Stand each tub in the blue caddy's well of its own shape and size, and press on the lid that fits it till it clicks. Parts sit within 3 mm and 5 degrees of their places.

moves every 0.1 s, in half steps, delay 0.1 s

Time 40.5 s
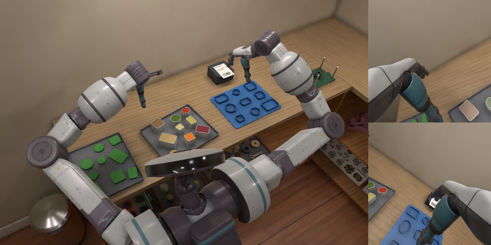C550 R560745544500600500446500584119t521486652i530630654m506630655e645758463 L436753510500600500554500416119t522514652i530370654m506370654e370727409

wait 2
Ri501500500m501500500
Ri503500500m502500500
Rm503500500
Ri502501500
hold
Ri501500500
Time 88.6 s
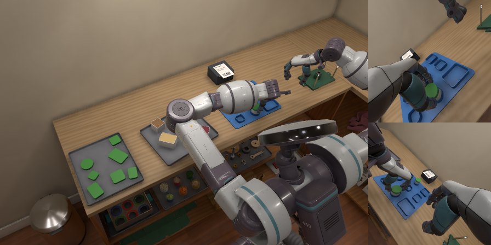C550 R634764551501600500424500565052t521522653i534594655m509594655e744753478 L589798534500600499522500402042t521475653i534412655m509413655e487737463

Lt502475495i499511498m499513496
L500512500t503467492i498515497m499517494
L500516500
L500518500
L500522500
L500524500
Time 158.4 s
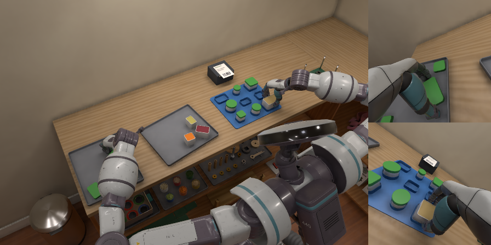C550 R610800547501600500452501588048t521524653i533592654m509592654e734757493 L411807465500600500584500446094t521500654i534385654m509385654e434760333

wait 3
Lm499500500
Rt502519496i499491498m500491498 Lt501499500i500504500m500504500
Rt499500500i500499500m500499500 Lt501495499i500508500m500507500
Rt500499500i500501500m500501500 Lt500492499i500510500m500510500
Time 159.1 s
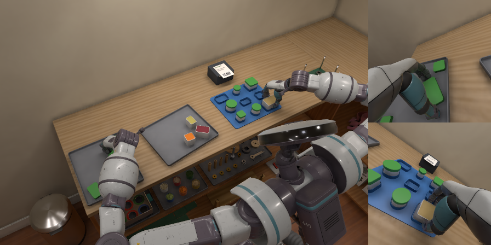C550 R610801547500600500452501588048t521523653i533592654m509592655e734757493 L411807465500600501584500446092t521499654i534387654m509385654e434760333

L502504499t500490500i500510500m500512500
Rt500501500i500501500m500501500 Lt500501500i500500501m499512500
Rt501500500i500501500m500501500 Lt500497500i500501500m499500500
Rt500496500i500505500m500505500 Lt501492500i500503500m500499500
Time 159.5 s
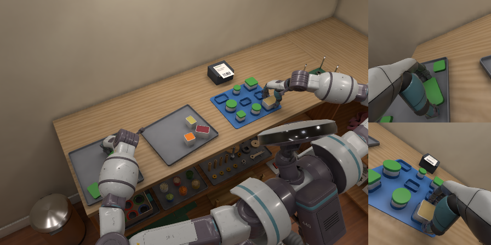C550 R610801547500600500452501588052t521521653i533593655m509594655e734757493 L411807465500600501584501446083t521496653i534392655m509392654e434760333

R500498500t500493500i500507500m500507500
R500488500t500495500i500505500m500505500 L500492500m500501501
R498468501t500499500i500501500m500501500 L498472501t500494501i499504500
R498438501 L504442502499506498500m500502500
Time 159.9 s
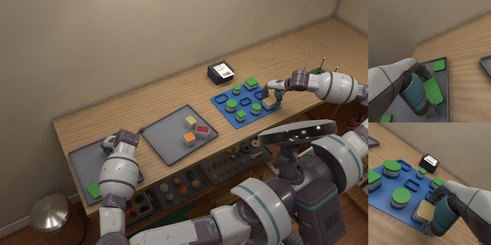C550 R610799547500600500452501588064t521515653i534600655m509600655e734757493 L412806464500600500584500446083t521494653i534391655m509390655e434760333

R500406500 L516410506500518500500
R500384500 L539398516500528500500e498470508
R500376500 L568408528500532500500e496472519
R499374503499500498500 L591434539499534498500
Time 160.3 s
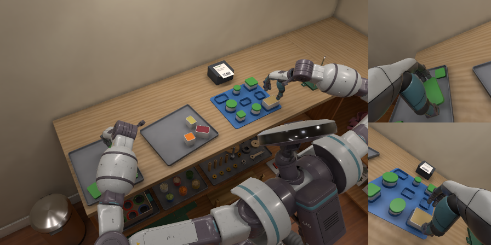C550 R610778547500600500452500588062t521516653i533599655m509599655e731752497 L417787467500600500575500434083t521494653i533391655m509390654e433755336

R499376503 L604462545499534498500
R524398511499494498500 L614482548499534498500
R568442525500482500500 L617496549500532500500e492494550
R607478538500474500500 L621498549500532500500e492494555
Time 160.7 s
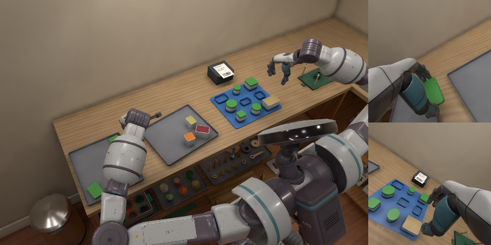C550 R613755548501600500449501586062t521516653i533599655m509599655e730750498 L440780476500600500556500417083t521494653i533391655m509390654e431753346

R624494542500470500500 L624496549499534498500e493494564
R622500543500470500500 L619500550501534497500e496494569
R618502544500472500500 L615504550501534497500e497492570
R607508538500476500500 L614502548501534497500
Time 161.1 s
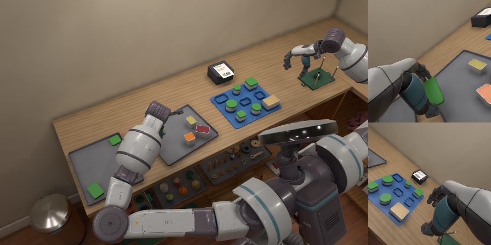C550 R639753557501600500431500572062t521516653i533599655m509599655e740757484 L466780487500600500534500406083t521494653i533391655m509390654e430752360

R595520534500484500500 L618502548499532498500
R567534524500492500500 L619500550500532500500
R531550511e513522475 L618502551502534499500e511498592
R506550501 L617500549501534497500e514490589
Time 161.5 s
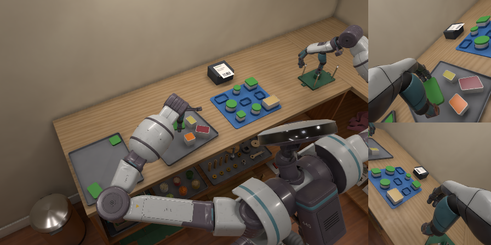C550 R657758564500600500424500565062t521516653i533599655m509599655e745761477 L491780497499600499510499401083t521494653i533391655m509390654e431752380

R497530499 L616500547501534497500
R499514498 L616500547501532497500
L617502549502532499500e528502600
L619500550502534499500e537492602
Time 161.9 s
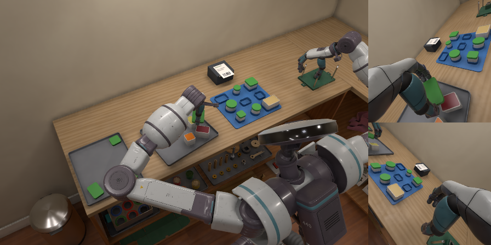C550 R656764564500600500424500565062t521516653i533599655m509599655e745762475 L516780507500600499485499401083t521494653i533391655m509390654e437751401

L618500548500534500500
L618498548502534499500
L616502547501532497500e553504599
L617500549501532497500e560500597
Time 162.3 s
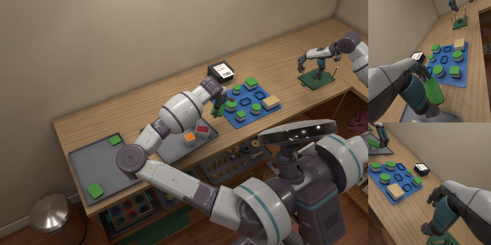C550 R656764564500600500424500565062t521516653i533599655m509599655e745762475 L542780518499600499461499408083t521494653i533391655m509390654e447750424

L618498548502534499500e567502597
L618500548502534499500e572504594
L617500549502532499500e576504589
R500500500 L616500547502532499500e581508586
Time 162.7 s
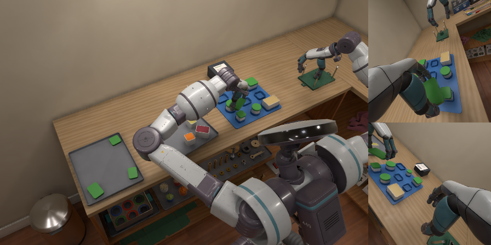C550 R656764564500600500424500565062t521516653i533599655m509599655e745762475 L567780528499600499439499421083t521494653i533391655m509390654e462750444

L617500546502532499500e589508583
L618502548502534499500e596506581
L617504549502534499500
L609514544502530499500
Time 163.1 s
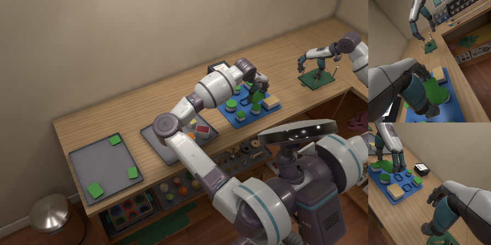C550 R656764564501600500424500565062t521516653i533599655m509599655e745762475 L592780538499600499421499438083t521494653i533391655m509390654e483752462

L596522539502526499500e588512553
L570530529502518499500e557490530
L539532516t499494500e527476513
L513530506e502474499
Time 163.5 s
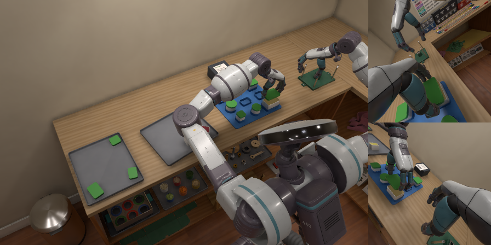C550 R656765564500600500424500565062t521516653i533599655m509599655e745762475 L611785546499600499412499452083t521494653i533391655m509390654e497751470

L501522502e495480496
L497512499e491486494
L497506499
L498502501
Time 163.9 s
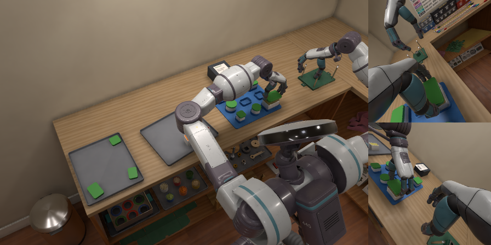C550 R656764564500600500424500565062t521516653i533599655m509599655e745762475 L612789546499600500412499452083t520494653i533391655m509390654e496747469

hold
hold
L500514500500498500500e499486498
L500528500500496500500e496492498
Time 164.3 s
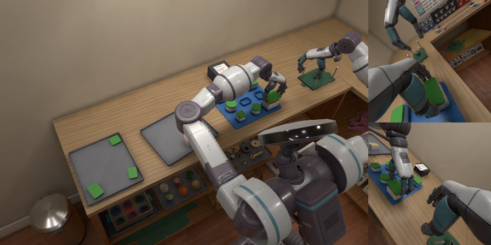C550 R656764564500600500424500565062t521516653i533599655m509599655e745762475 L612791546500600500413500451083t520494653i533391655m509390654e496746469

L500532500e497504499
L500528500t501494500
L500522500
L500520500
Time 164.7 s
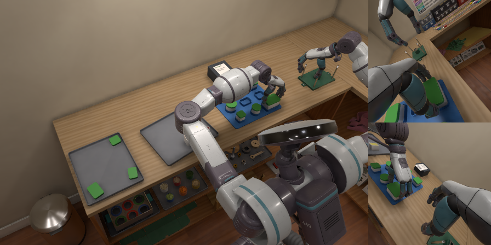C550 R656764564500600500424500565062t521516653i533599655m509599655e745762475 L612797546500600500413500450083t520494653i533391654m509390654e496748469

L500512500
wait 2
L500506500t502487500i500508500m500505499
L500508500t502477499i500513500m499510499
L500510500t503468497i499517499m499514498
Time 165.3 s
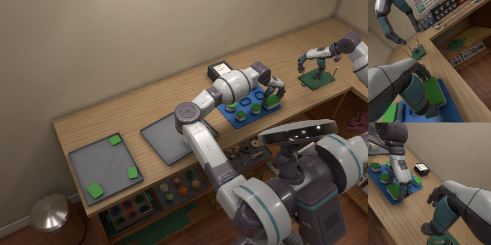C550 R656764564500600500424500565062t521516653i533599655m509599655e745762475 L612798546500600500413500450081t521493653i534392654m509391654e496749469

L500514500
L500518500t503468497i499518499m500515498
L498520501
L499524503
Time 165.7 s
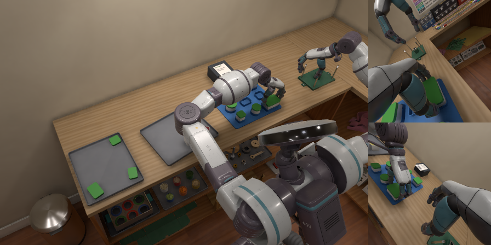C550 R656764563500600500424500565062t521516653i533599655m509599655e745762475 L612798546500600500413500450080t521493653i534392654m509391654e496750469

L500526500
hold
hold
hold
L498516501t501483500i499509500m500507500
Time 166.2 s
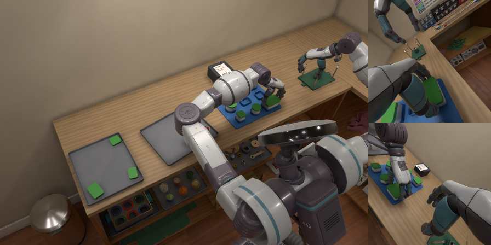C550 R656764563500600500424500565062t521516653i533599655m509599655e745762475 L612799546500600501413500450080t521493653i534393654m509392653e495750469

L498510501t500499500i500500501m500500501
L500508500t500501500i500499500m500499500
L500504500
L500500500t500501500i500500499
L500498500i500499500m500499500
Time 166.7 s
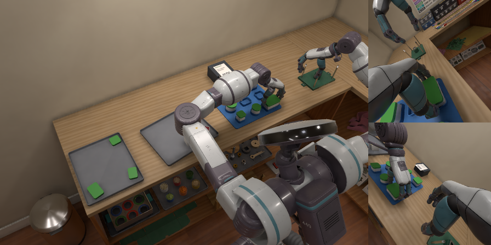C550 R656764564500600500424500565062t521516653i533599655m509599655e745762475 L612799546500600500413500450085t520495653i534391654m509390654e496750469

Lt500504500i500495500m500495500
Lt501505500i500494500m500493500
Lt501503500i500496500m500496500
R500498500t500502500i500498500m500498500 L500496500i500499500m500500501
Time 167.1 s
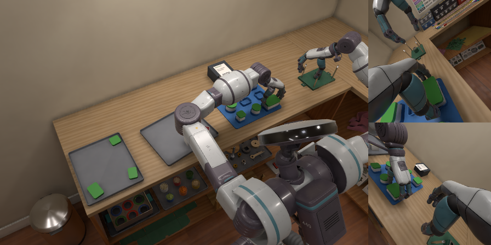C550 R656764564500600500424500565062t521516653i533599655m509599655e745762475 L612799546500600500413500450095t521500653i534385654m510384654e496750469

R500486500t500506500i500495500m500495500 L500482500t500499501
R500472500500498500500i500495500m500495500 L497464499t500499500e502474499
R494452499t500505500i500495500m500495500 L482442490500494500500t500499500e485456488
R485442495500496500500t500504500i500495500m500495500 L463426479500486500500i500501501e465448475
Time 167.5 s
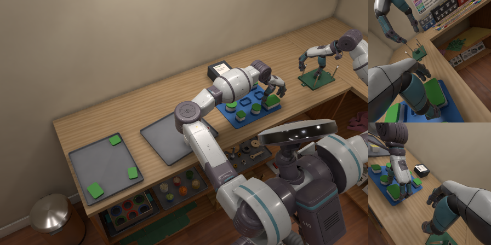C550 R656759564500600500423500564051t521522653i533594655m509594655e744761478 L610792546499600500414499449093t521498653i534385654m510385655e494745468

R450456485500490500500t500499500i501500500m500499500 L436436463500482500500e441452459
R419484473500484500500t500508499i500496500m500496499 L417458451500482500500e419464443
R404500471499480498500t500501500i500499500m500499500 L404480445500480500500e410476434
R404502471499480498500t500503500i500498500m500498500 L401492445497480499500e413484430
